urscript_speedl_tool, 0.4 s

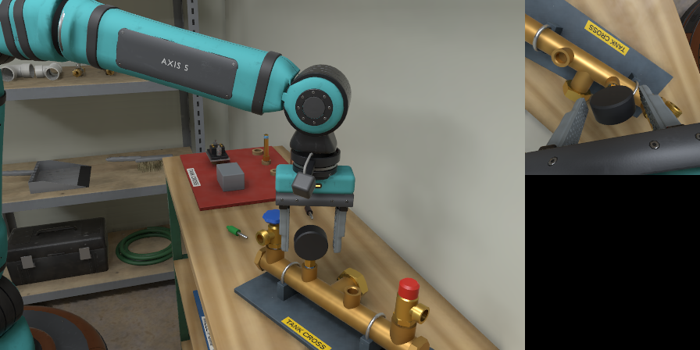R 75 365 604, 0 100 0, -100 0 5, 68. Camera 494, 0 39 92, 100 0 0

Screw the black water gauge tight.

speedl(in_tool([0.000, 0.000, -0.001, 0.00, 0.00, -0.01]), a=5)
rq_move(161)
